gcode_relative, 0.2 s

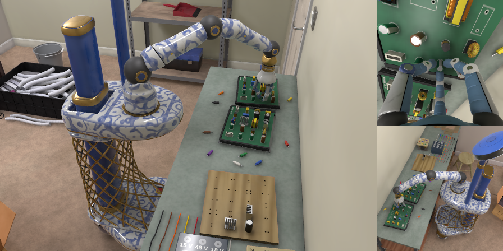R 572 324 46, 0 -2 -100, 97 -24 0, 18, tips 0 -17 146, 15 8 147, -15 8 147. Base. Camera 512 -1126 940, -17 78 -61, 98 22 0

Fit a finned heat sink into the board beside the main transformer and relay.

G91 G1 X0.0 Y0.0 Z0.0 A0.0 B0.0 C0.0 S20.8
M100 (thumb) 0.0 -1.2 0.0
M100 (index) 1.4 0.8 0.0
